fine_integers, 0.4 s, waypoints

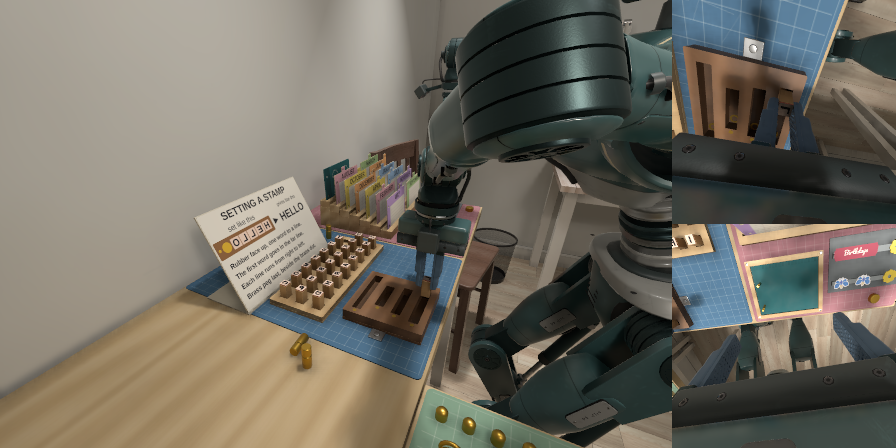R 331 -118 231, 0 0 -100, 0 -100 0, 110. L 320 197 57, 0 0 -100, -100 9 0, 15. Base. Camera 281 717 387, 35 -84 -40, -92 -38 -1
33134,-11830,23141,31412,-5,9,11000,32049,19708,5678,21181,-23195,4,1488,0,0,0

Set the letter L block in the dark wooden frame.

33119,-11826,23148,31415,-6,7,11000,32085,19531,4746,21179,-23200,10,14,-10,-4,0
